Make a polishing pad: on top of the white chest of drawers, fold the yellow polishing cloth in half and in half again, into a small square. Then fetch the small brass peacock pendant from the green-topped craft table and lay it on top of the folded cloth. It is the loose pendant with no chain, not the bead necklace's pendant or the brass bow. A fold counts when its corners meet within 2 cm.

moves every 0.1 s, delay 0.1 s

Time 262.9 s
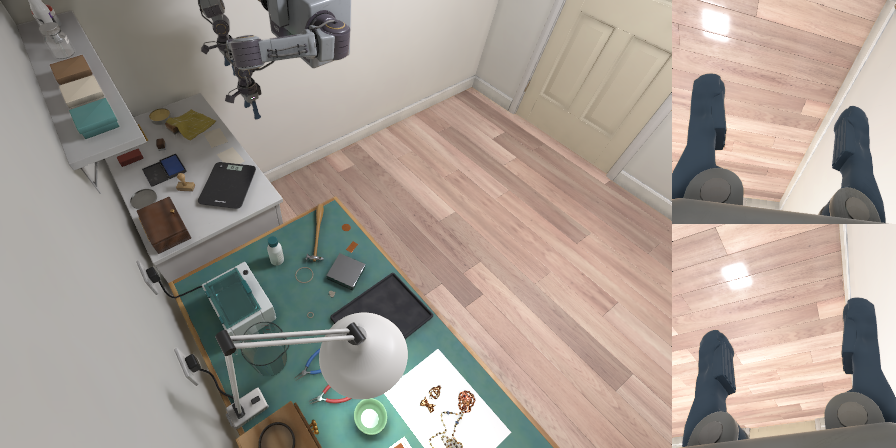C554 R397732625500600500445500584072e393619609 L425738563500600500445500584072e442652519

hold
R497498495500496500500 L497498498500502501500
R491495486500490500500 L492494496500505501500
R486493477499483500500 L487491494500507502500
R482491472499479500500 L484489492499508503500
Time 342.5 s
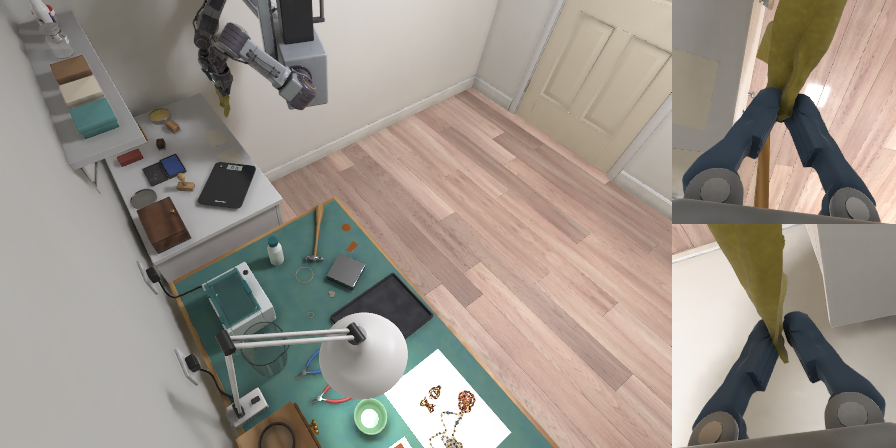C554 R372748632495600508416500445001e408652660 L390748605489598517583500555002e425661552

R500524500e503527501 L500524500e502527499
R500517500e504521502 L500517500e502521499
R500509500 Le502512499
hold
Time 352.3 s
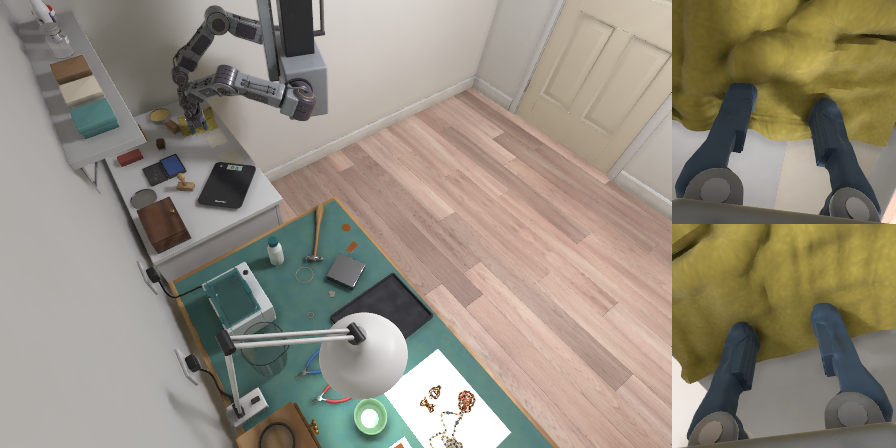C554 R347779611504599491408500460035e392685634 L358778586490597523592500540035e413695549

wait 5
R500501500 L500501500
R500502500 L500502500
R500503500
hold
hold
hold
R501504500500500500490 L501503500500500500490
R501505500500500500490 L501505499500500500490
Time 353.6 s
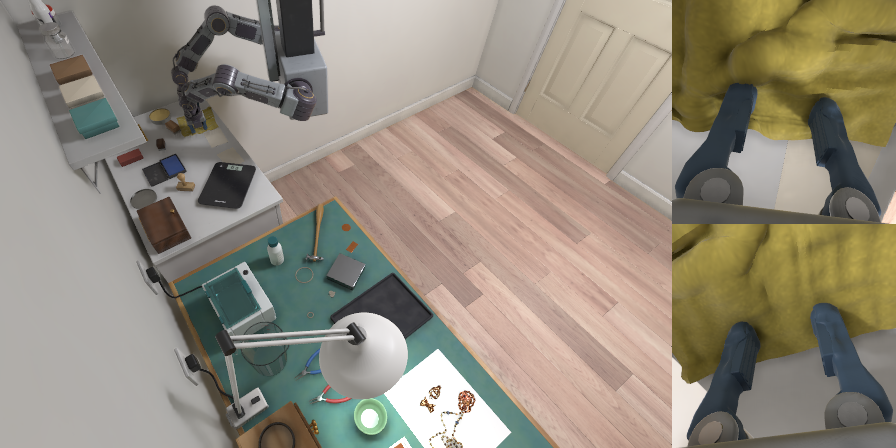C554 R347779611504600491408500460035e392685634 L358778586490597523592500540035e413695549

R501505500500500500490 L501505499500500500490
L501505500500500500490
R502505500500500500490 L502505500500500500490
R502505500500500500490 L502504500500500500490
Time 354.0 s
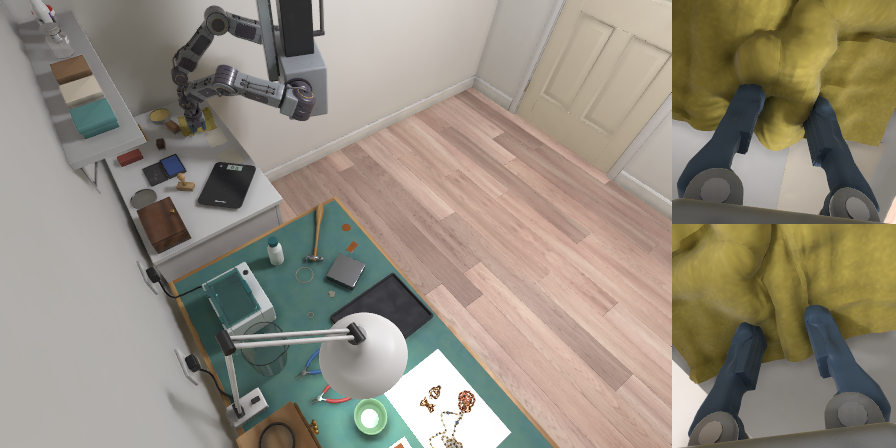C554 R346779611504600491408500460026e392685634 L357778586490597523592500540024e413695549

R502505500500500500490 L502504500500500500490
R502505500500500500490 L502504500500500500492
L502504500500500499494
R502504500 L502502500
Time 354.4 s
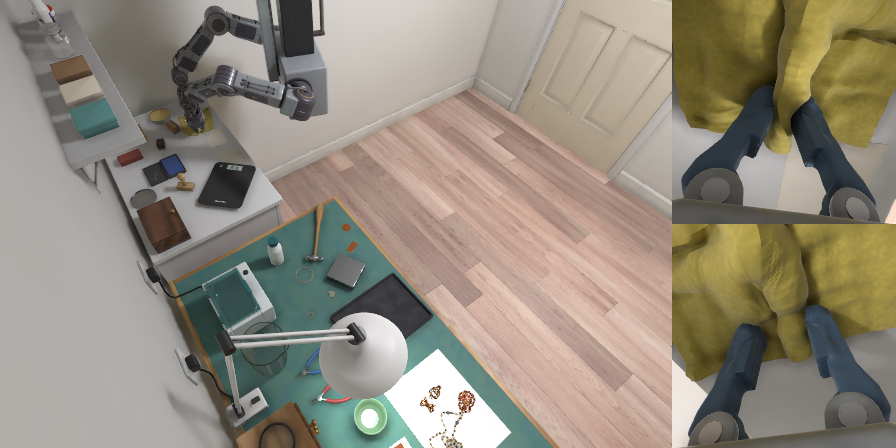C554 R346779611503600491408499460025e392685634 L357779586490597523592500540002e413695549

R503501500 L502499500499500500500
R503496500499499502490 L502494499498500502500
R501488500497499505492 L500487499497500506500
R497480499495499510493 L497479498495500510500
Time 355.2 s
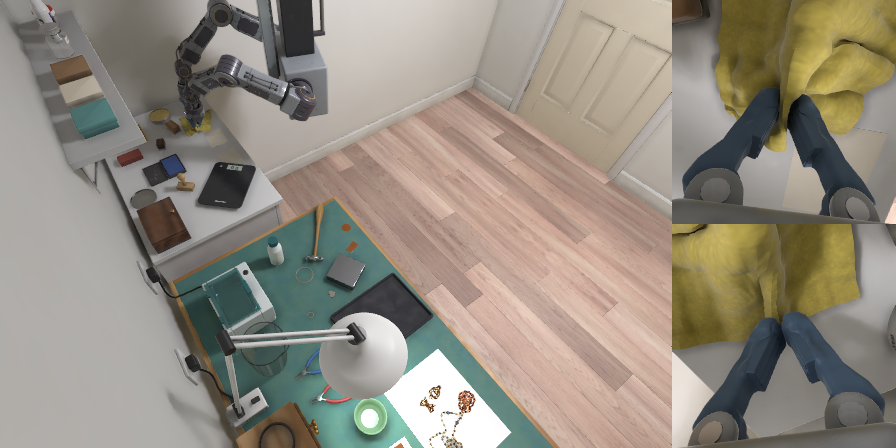C554 R345770610487598484410482460000e396678636 L356770585474595516590518539002e416687550

R481473492489500523500 L481473492489500523500e510484506
R481478492489500523500 L482478492489500523500e507490504
R485486493489500524500 L485485493489500523500e504495504
R488491494490500523500 L489491494490500522500e502498504
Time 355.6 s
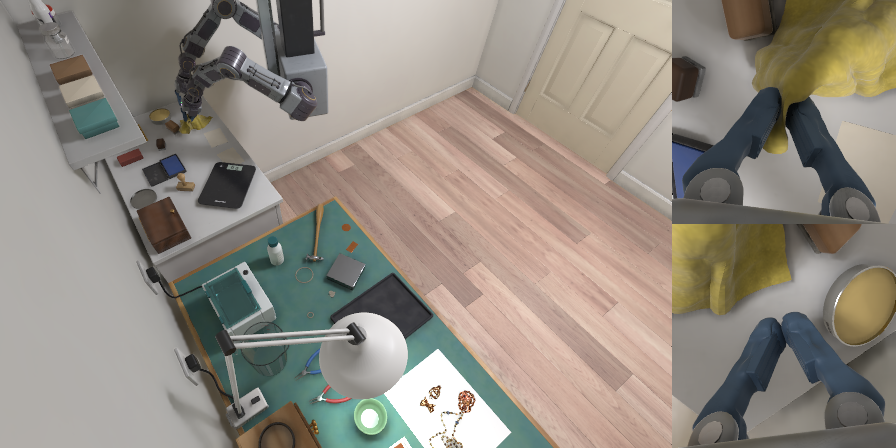C554 R339762607464589473418456464000e400671638 L350762582451587506582544536002e420681552

R493495497493500517500 L493495497492500517500e500501504
hold
R499499500498500504500
R500500500
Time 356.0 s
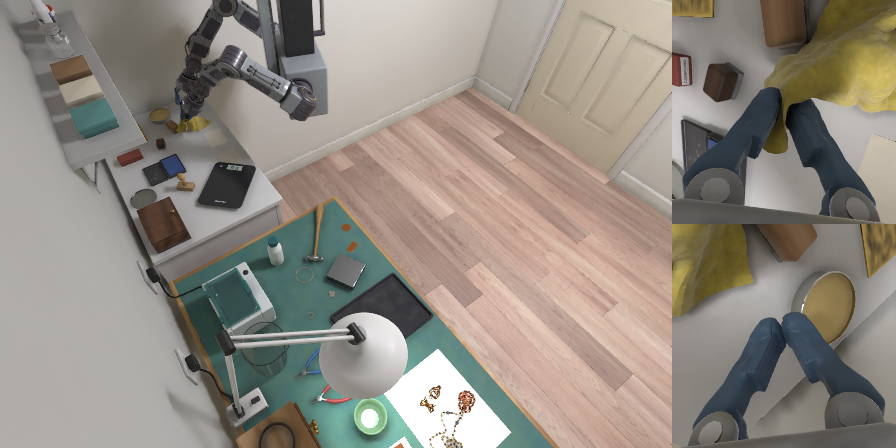C554 R336760606449580467427440467000e401670639 L347760581437577499573560532002e420680553

hold
hold
hold
R503503500503500493510 L503501501503500493500
R507506501506500487514 L506502502506500487500
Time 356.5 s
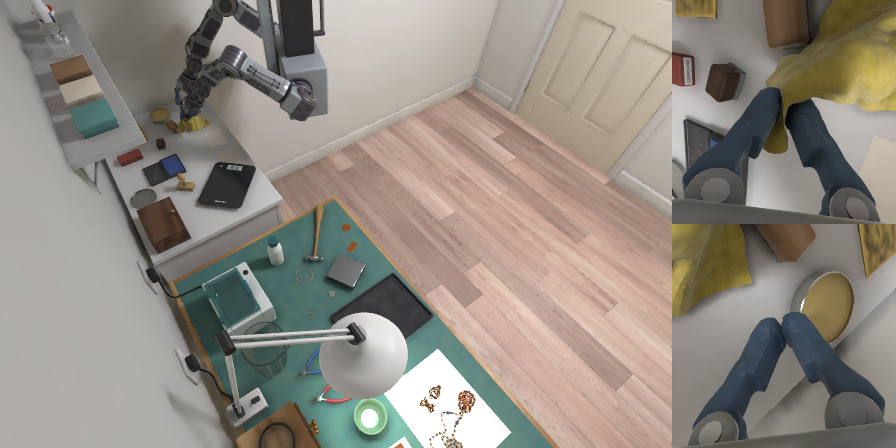C554 R337760606449579466427440468000e401670640 L347760581436577499573561531002e420680554

R510508502508500481500 L508503503509500481500
R512510503510500479521 L509503504510500479500
R512510503510500478500 L510503505510500478500
R512510503510500478516 L510502505510500478500
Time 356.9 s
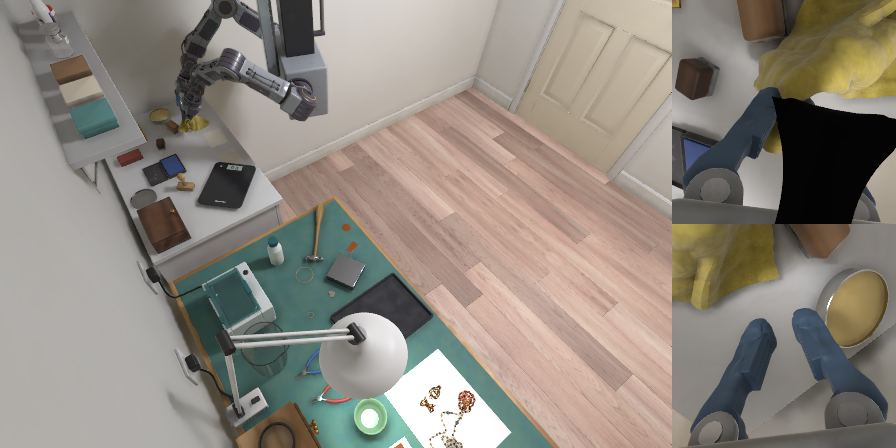C554 R339763607465590474417457463017e401671638 L350761582452588506583543536002e419681550

R512509502510500478500 L510502504510500478500
R512509503510500478508 L510502504510500478500
R513509503510500478500 L510502504510500478500
R512508503510500479500 L510501504509500479500
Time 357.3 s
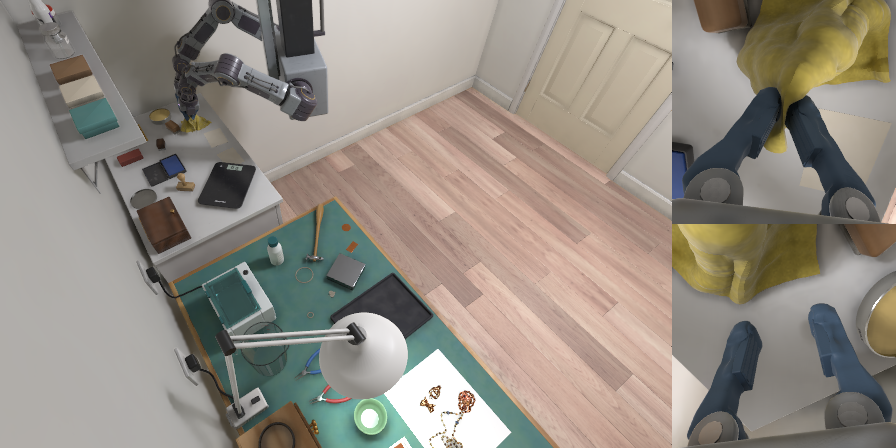C554 R343766608488598483410482460035e398675636 L353761584474595515590518539002e417684548

R509506502507500485500 L507501503507500485500
hold
hold
hold
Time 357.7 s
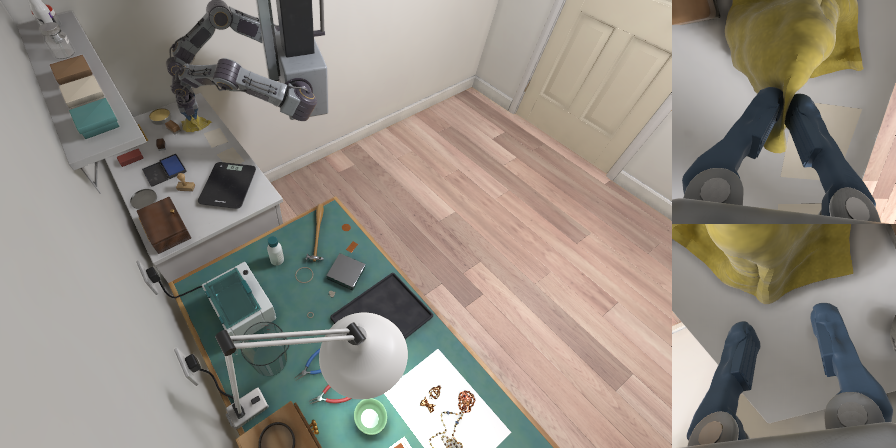C554 R346767608503599491409499459035e395679634 L355762585489597522592501540002e415688547

hold
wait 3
R502501499495504498500
R505503498490508496500
R507504497485511495500
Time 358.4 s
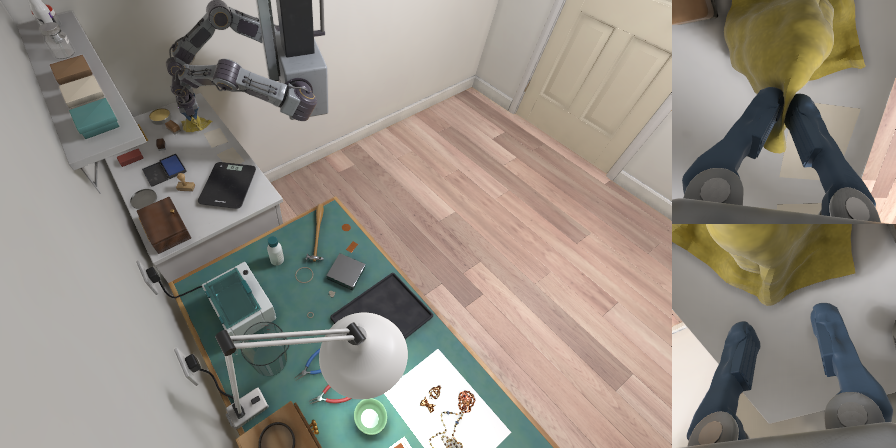C554 R346767608504599490408500460035e395680634 L355762585490597522592500540002e415688547

R507504496483511495500
R508504496482512495500
R507504496482512495500
R508504497482512495500
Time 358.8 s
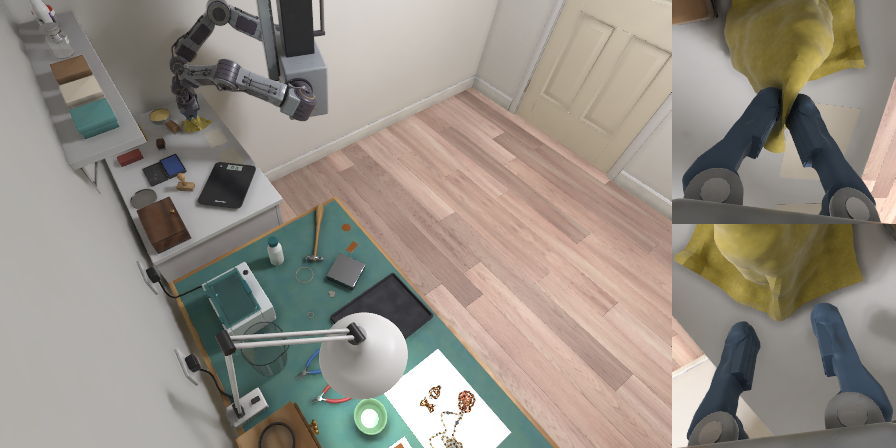C554 R348769607507596473404499471035e393680643 L355762585490597523592500540002e415688547

R507504497483511495500
R505503498487508496500
hold
hold
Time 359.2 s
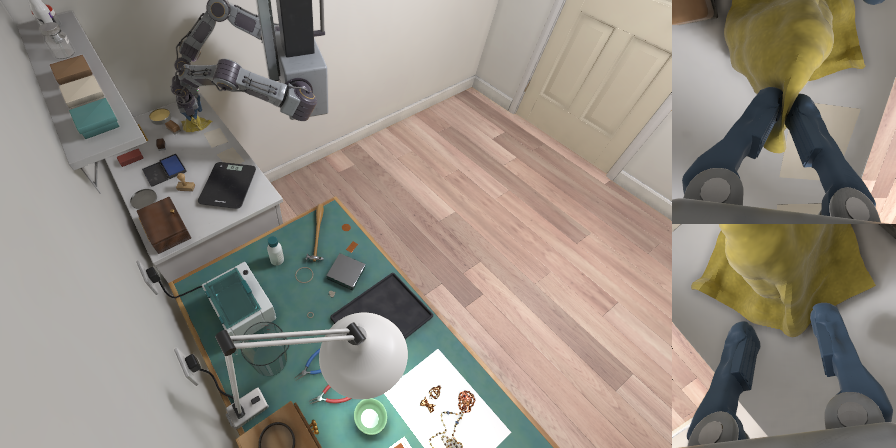C554 R350770606507589455401500483035e391682653 L355762585490597523592500540002e415688547

hold
hold
R502505498500500500495
R503510497500500500492
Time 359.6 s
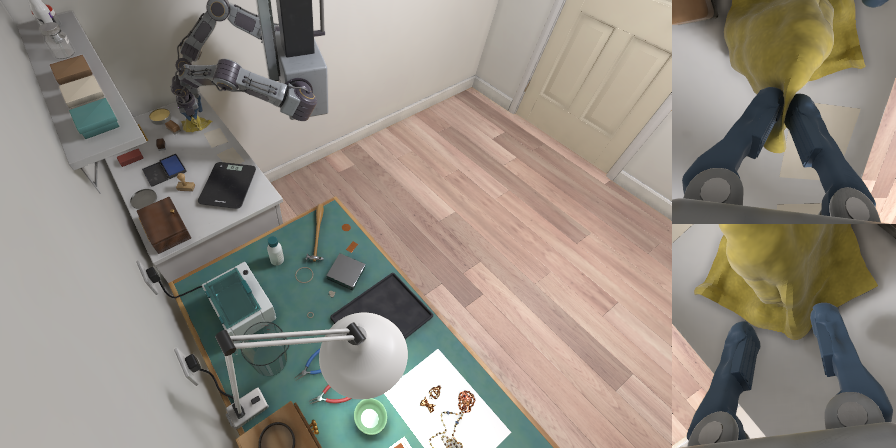C554 R351770606507588452401500485035e391683654 L355762585490597522592500540002e415688547

R505515495
R504516494
R503515494
R502512495
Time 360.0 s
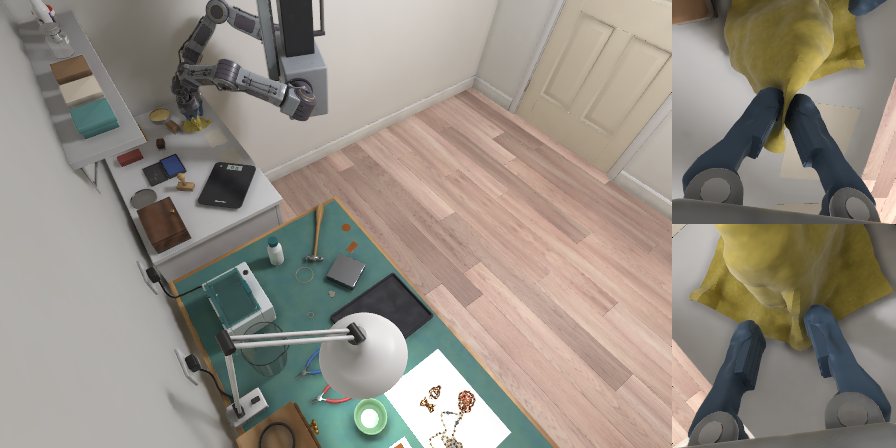C554 R352775605508588452401500485027e390685653 L355762585490597522592500540002e415688547

R501511495
R501509496
R501507497
hold
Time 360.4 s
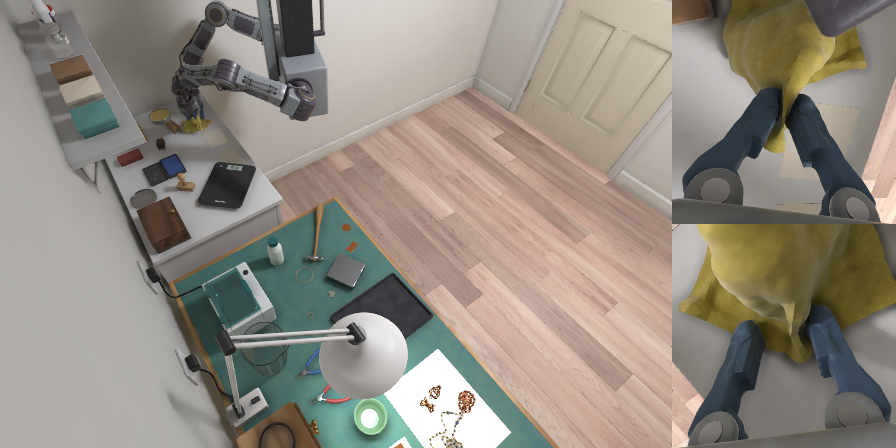C554 R352778603507588452401500485027e388687652 L355762585490597522592500540002e415688547

hold
hold
R500503499500500500490
hold
hold
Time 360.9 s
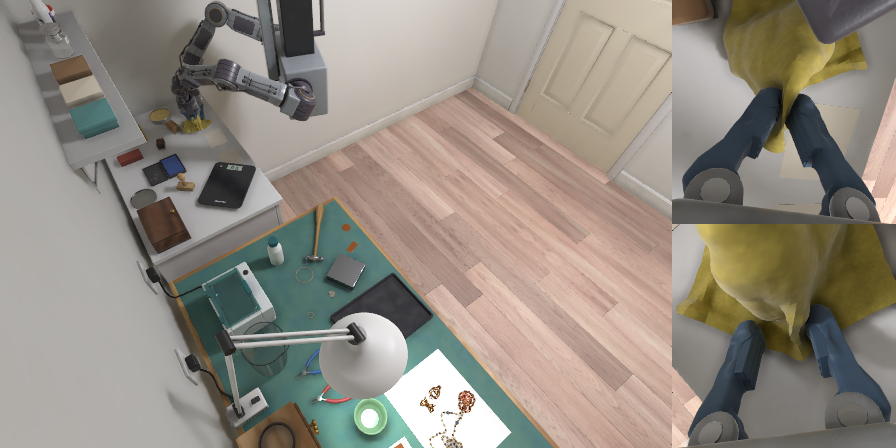C554 R352778603507588452401500485025e388687651 L355762585490597522592500540002e415688547

R501503500
hold
R501503501501500499491
hold
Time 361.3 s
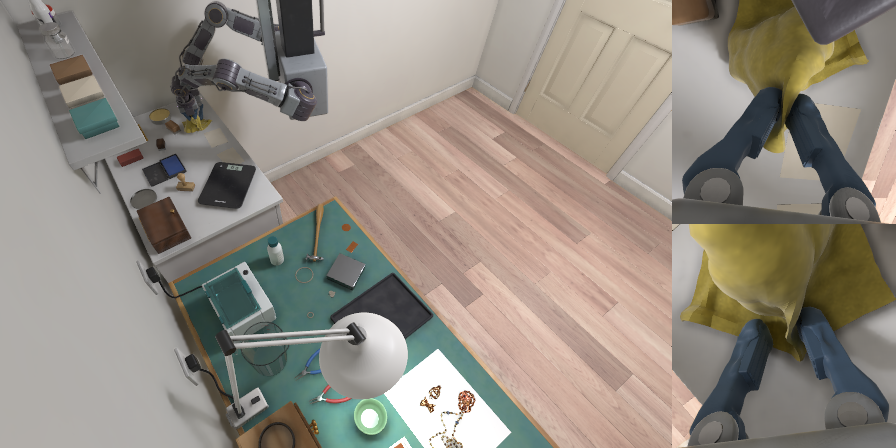C554 R352778603507587452401500485016e388687651 L355762585490597522592500540002e415688547

R501503500
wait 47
R501503500500500500495
hold
hold
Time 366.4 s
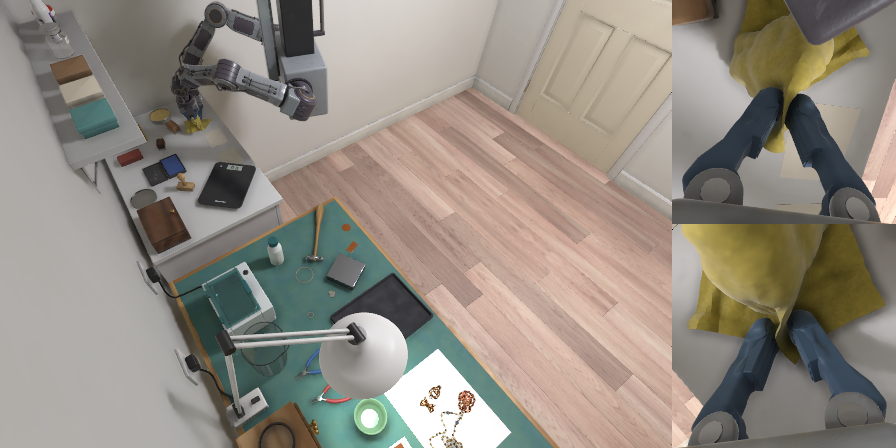C554 R352778603507588453401500485006e388687651 L355762585490597522592500540002e415688547

hold
hold
hold
hold
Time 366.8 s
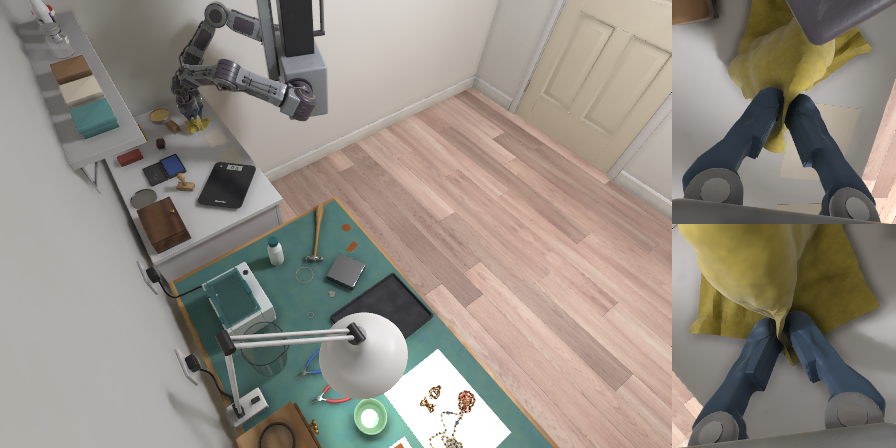C554 R352778603507588452401500485002e388688651 L355762585490597522592500540002e415688547

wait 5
R501501501
R501497501
R501496501
hold
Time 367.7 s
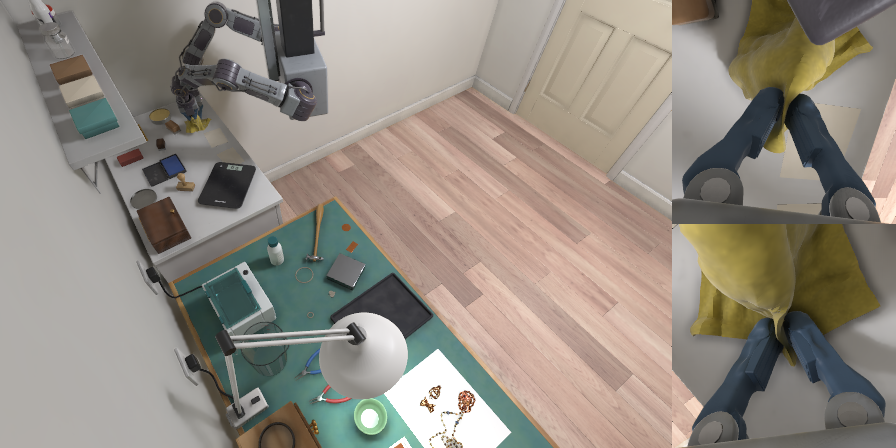C554 R352778603507588453401500485002e388687651 L355762585490597522592500540002e415688547

R500497500
hold
hold
hold
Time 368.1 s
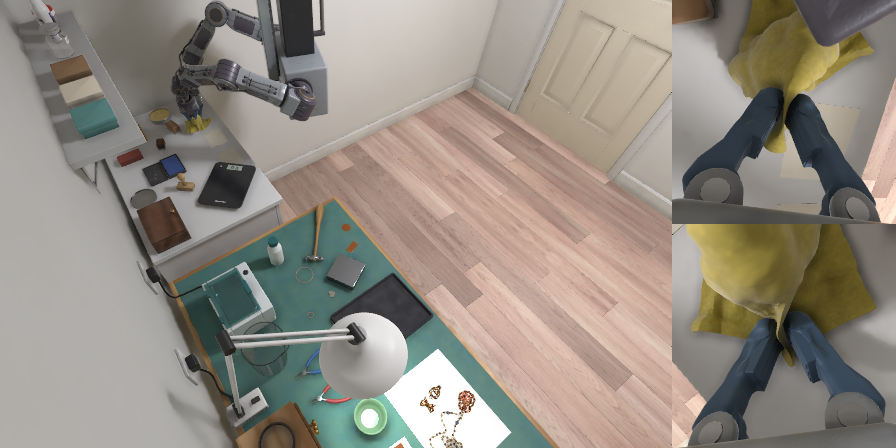C554 R352777603508588453401500485002e388687651 L355762585490597522592500540002e415688547

hold
R498493502505497501500 L499499500
R496485505511494503500
R493478507516490504500 L499498499
R490474508519488505500 L498498499
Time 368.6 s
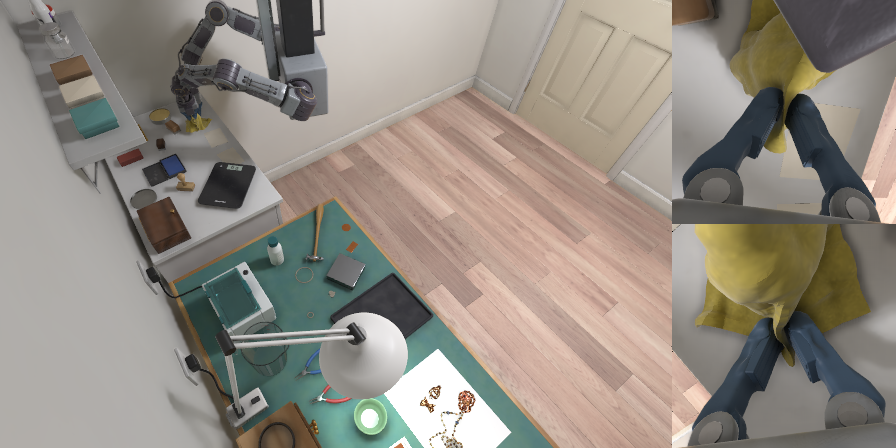C554 R352775604508591458402500481002e389685650 L355761585490597522592500540002e415688547

R487472509519487505500 L498497499
R484470509519487506500 L498497499
R482471508518487506500
R483473507516489505500 L499498499
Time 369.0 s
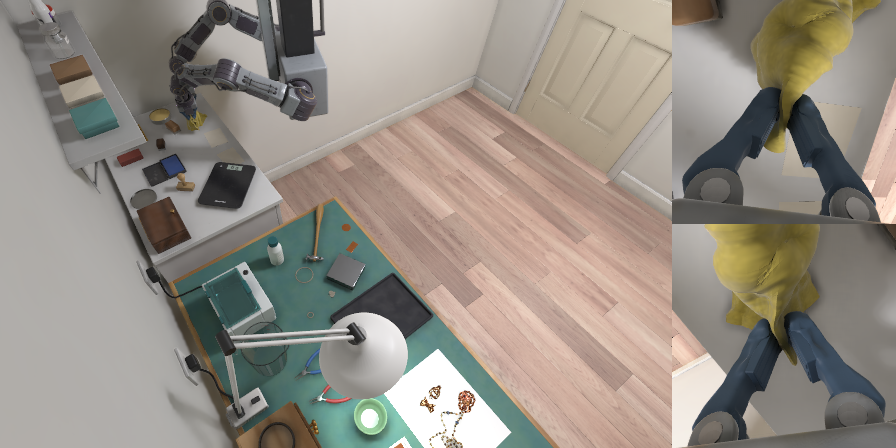C554 R348766607507597478405499468002e394679641 L355761584490597522592500540002e415688548

R488482505511492504500
R493490503
hold
R499499500
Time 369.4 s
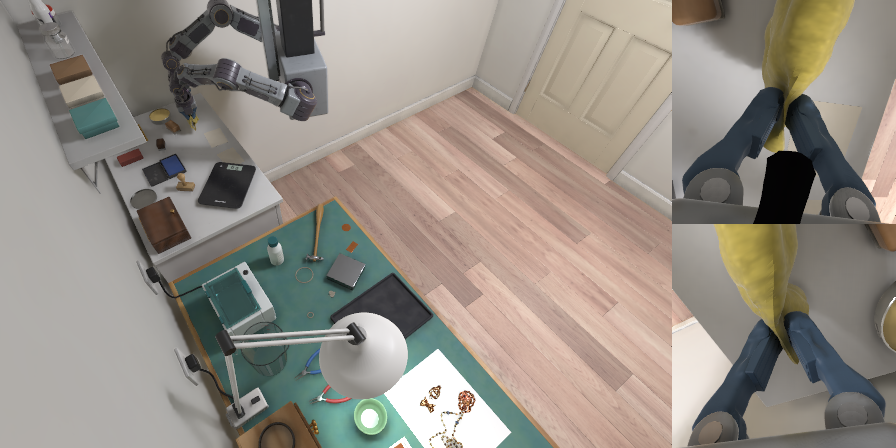C554 R344760608504599491408500460002e396678635 L354760584490597522592500540002e415688548

hold
hold
hold
hold
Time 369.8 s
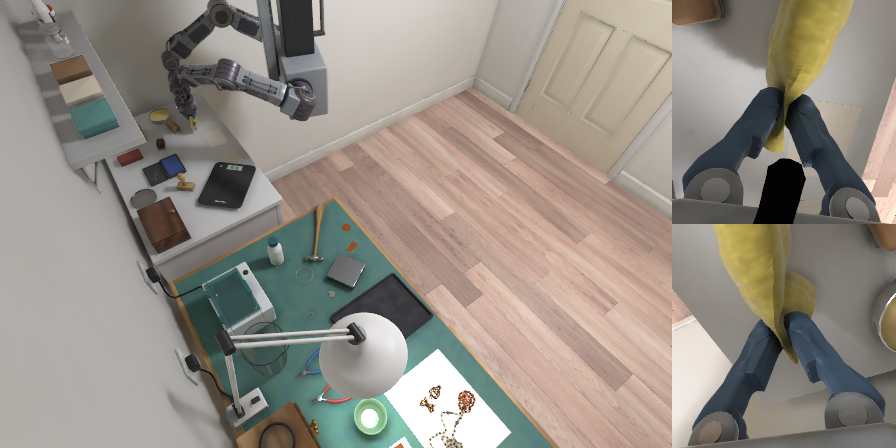C554 R344760608504600491408500460002e396678634 L354760584490597522592500540002e415688548

hold
hold
hold
hold
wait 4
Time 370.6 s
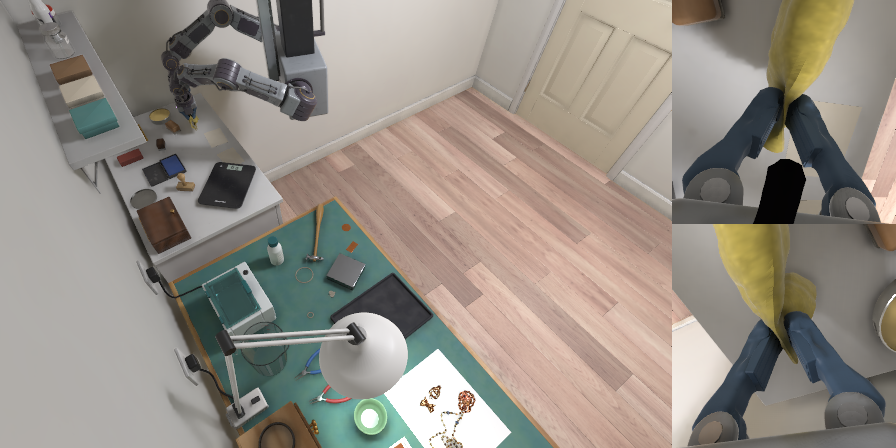C554 R344760608504599491408500460002e396678635 L354760584490597522592500540002e415688548

hold
hold
hold
hold
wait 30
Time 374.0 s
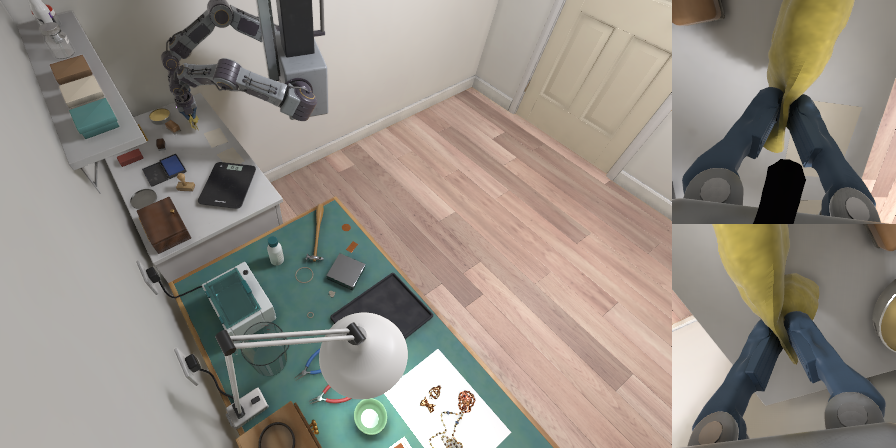C554 R344760608504599491408500460002e396678635 L354760584490597522592500540002e415688548

hold
hold
hold
hold
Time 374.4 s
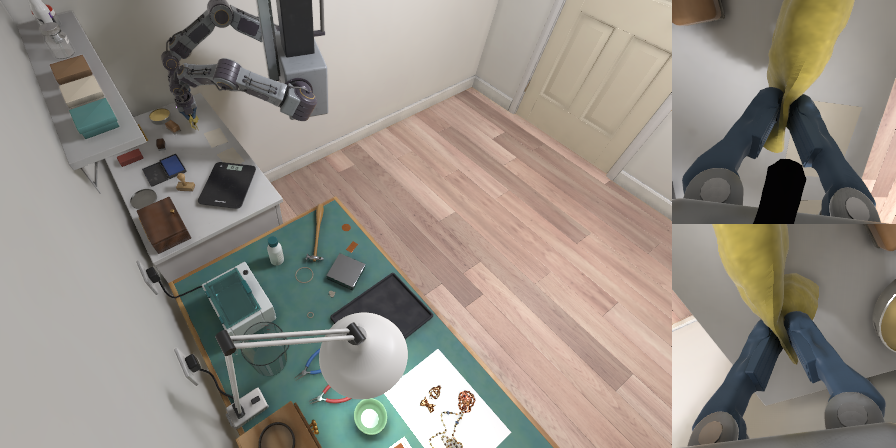C554 R344760608504599491408500460002e396678635 L354760584490597522592500540002e415688548

hold
R497501499499501507500 L497500499497500506500
R494501498499501514500 L494500498494500512500
R491501498498502521500e514485496 L492500497492500518500
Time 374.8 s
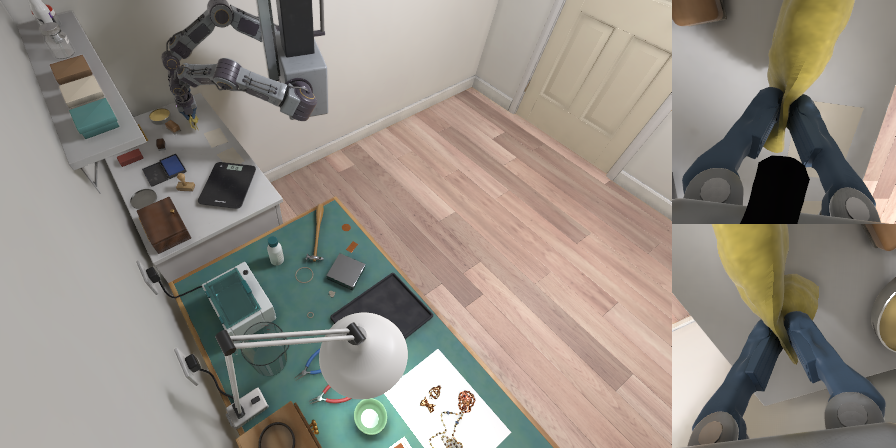C554 R343760608501600490408497460002e397677634 L354760584487597521592503540002e415688548

R491501498498502523500e515484495 L492501496491500520500
R490500498498502524500 L491500496491500521500
R490500498498502525500 L491500496491500521500
R490499497498502525500 L491500496490500521500
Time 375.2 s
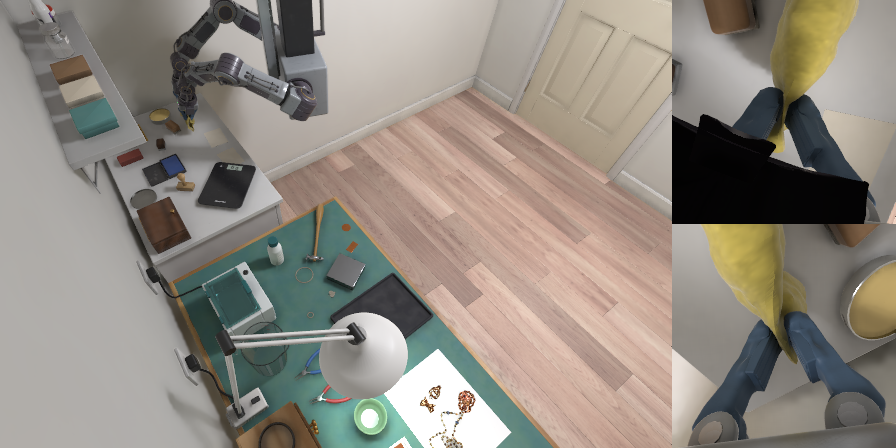C554 R340761607477597489411474462002e401673633 L351761583467594512588526539002e418684548

R491500498499502524500 L492499496491500520500
R494499498499501517500 L494500497493500515500
hold
hold
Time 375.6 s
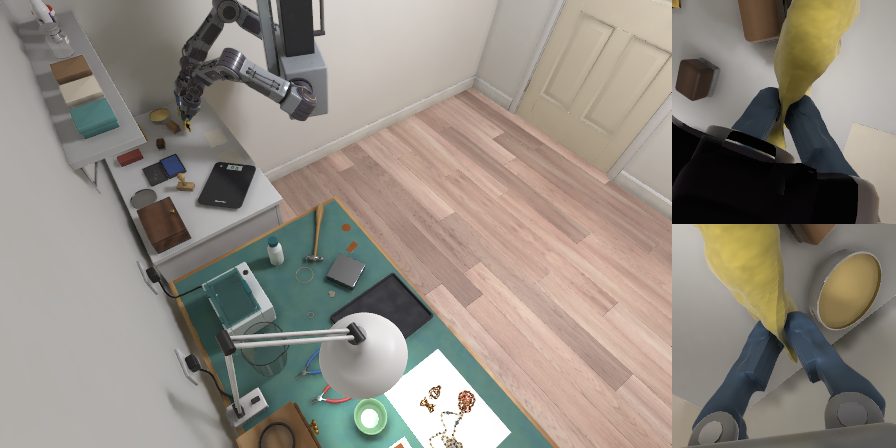C554 R338761606455589488419454464002e405671629 L349760582449586505581546535002e419681551

hold
hold
hold
hold
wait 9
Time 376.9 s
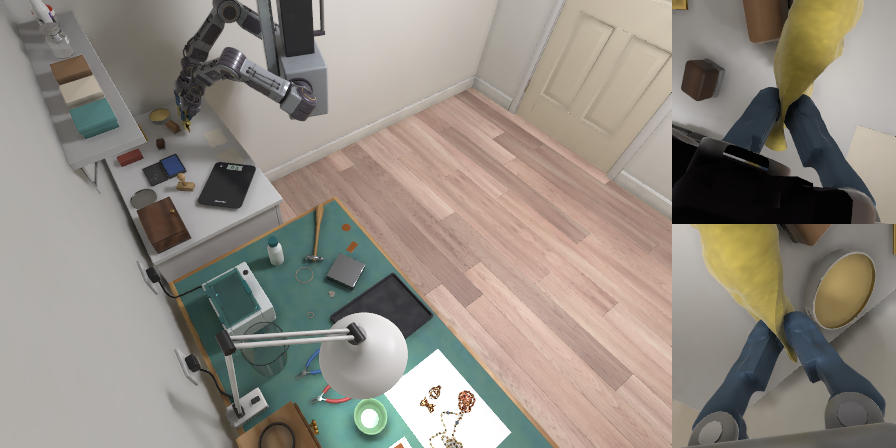C554 R338761606453588488420452464002e405670629 L348761582448585504580548535002e420681551

hold
hold
hold
hold
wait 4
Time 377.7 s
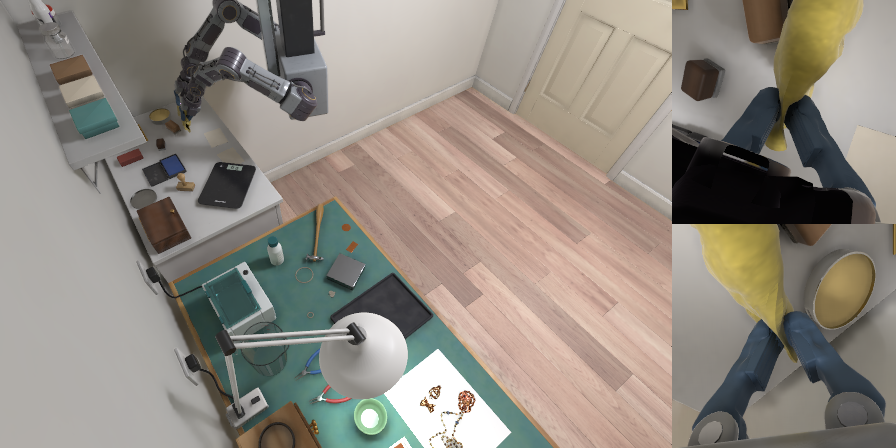C554 R338761606453588488420452464002e405670629 L348761582448585504580548535002e420681551

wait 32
R501506501497500506500 L502505501497500506500e499502501
R503511502494500513500 L504511502494500512500e498506504
R507516504492500518500 L508516503492500518500e496509508
R512517505491500520500 L512518505491500520500e495512511
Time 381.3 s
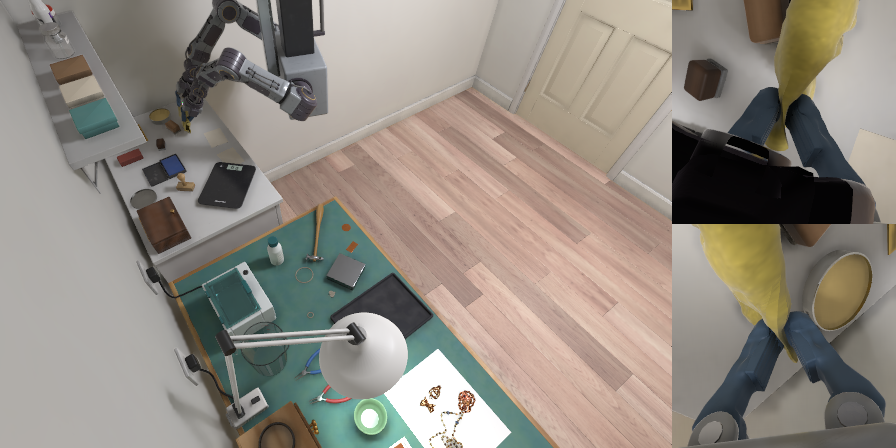C554 R338763607447584485423446466002e405671629 L349762582442581501577555533002e419681552

R517516507492500519500 L516516507492501519500e494514512
R520515509492500517500 L520514509493500517500e494516512
R523514510494500513500e492508502 L522514511494500513500e493518511
R523514511495500511500e487510507 L523514512495500511500e493521511
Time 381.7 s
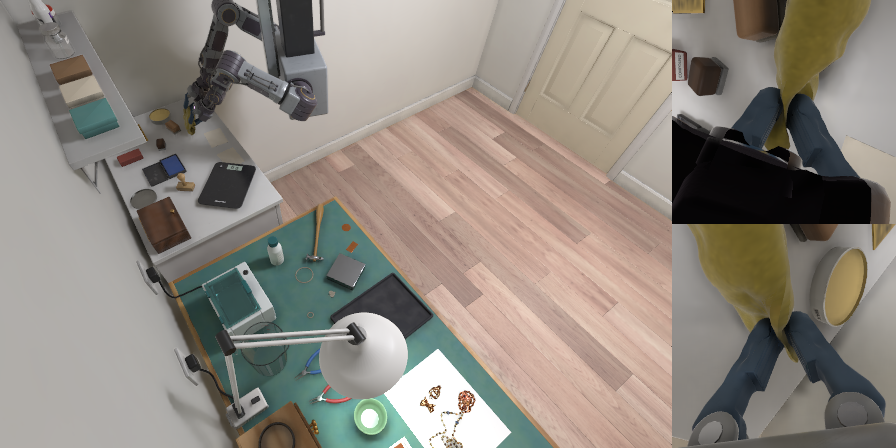C554 R343768609432570478436429472002e404672627 L354768584427568495564571528002e418685555

R522516510e486512506 L522516511e492523509
R521518510498500505500 L522518510498500505500e491526507
R521519509 L520519509498500503500e491527504
R519518508499500502500 L518518508e492526503
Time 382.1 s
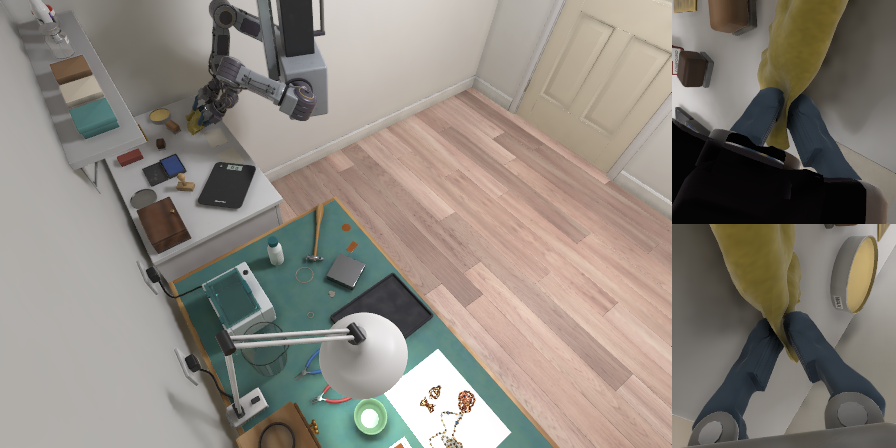C554 R350773612426563476442423474002e400676629 L361773587421562493558577525002e415692558

R513513506 L513513506e495518502
L507508503500500501500e497511501
hold
hold
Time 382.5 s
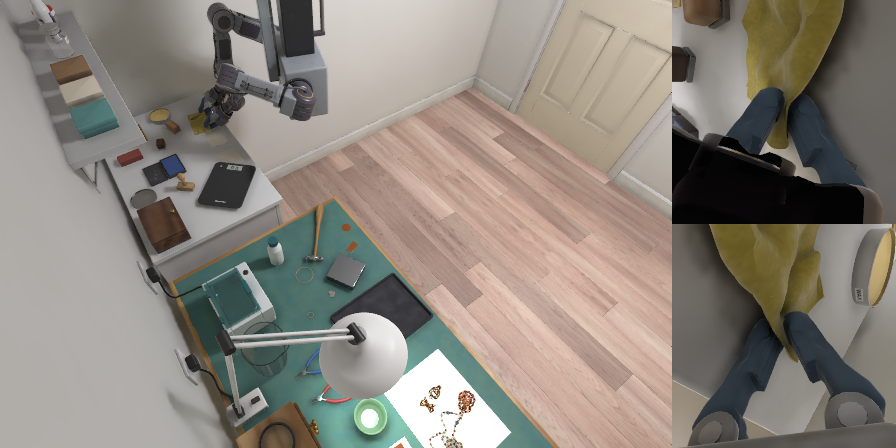C554 R354777614426562476443422475002e398679627 L365777589421560492557578525002e413698558

L500500500
hold
R500500500500500500510 L500500500500500500506
R500499500500500500507 L500498500
R500497500500500500514 L500497500500500500514e498503495
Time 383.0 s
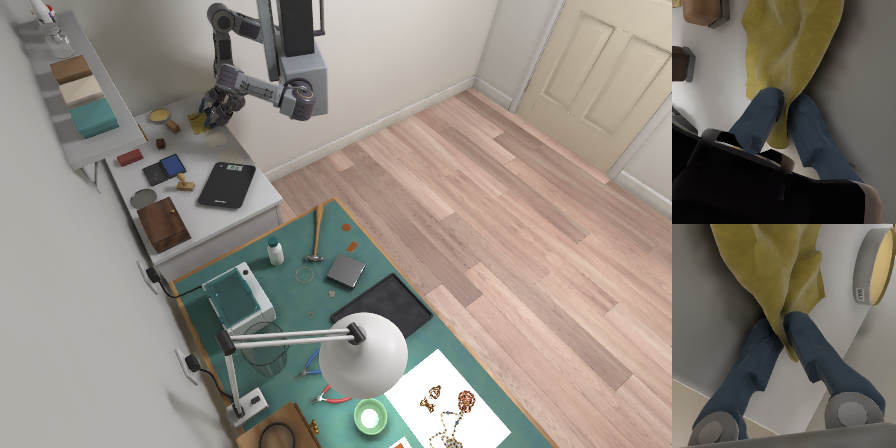C554 R354777614426562476443422475003e398679627 L365777589420560492557578525002e413699558

R501495500 L501495500e498502492
R503494501500500500513 L503494501500500500512e498502492
R509493504 L510495504e499502497
R517493507499501499513 L518494506500500499509
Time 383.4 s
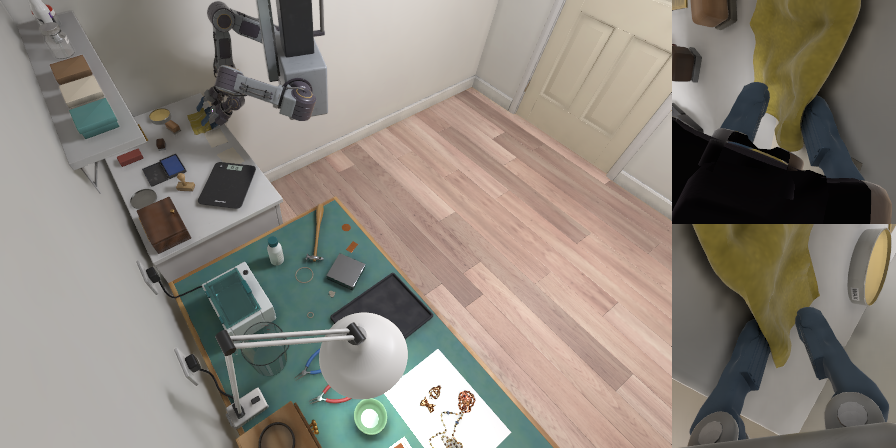C554 R354775614425562476443422475020e399678627 L365775589420560492557579525021e413699557

R519489507496503496500 L522488499501500497500
R518485505491506493514 L523483490502500495513
R513482501488508490500 L520479479503500493500e506469475
R510481498486510488510 L517478473503500491511e509465467
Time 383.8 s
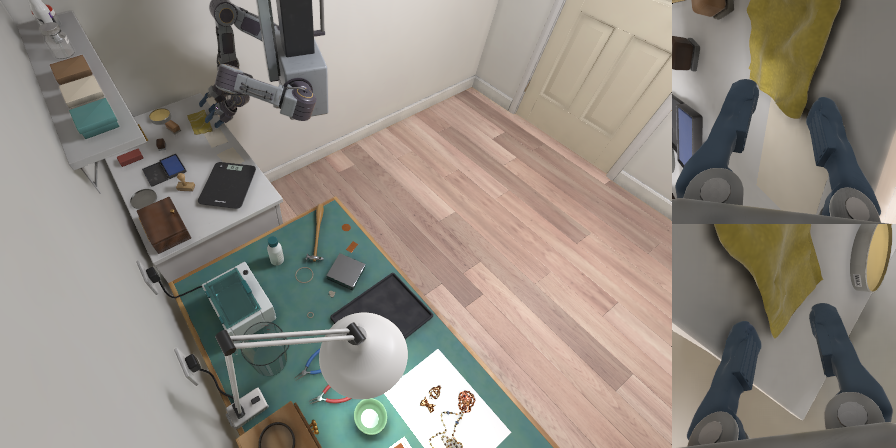C554 R360772616427564475439423481037e401674629 L372771588422563493559576526037e413697555

R507482496486512487500 L512479471503500490500
R505483494488514486506 L508480472503500488506
R504486493490516486500 L504482474503500488500
R503488493492517486503 L500484476502500487503
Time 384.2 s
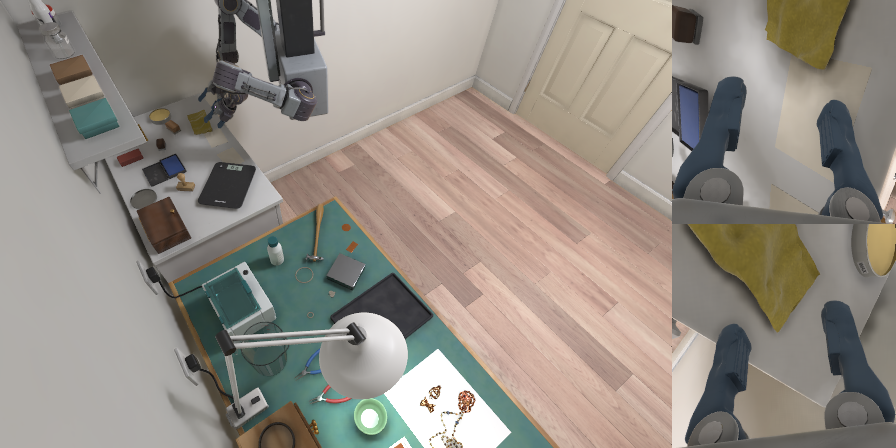C554 R362766615433570475427431500049e406667636 L376765579429571495567569528048e415687544

R503490493494518486500 L497487479501501487500
R503491493496519486500 L495488482501501487500
R503492493497519486500 L494490483501501487500
R502493493497519487505 L493490483501501487505
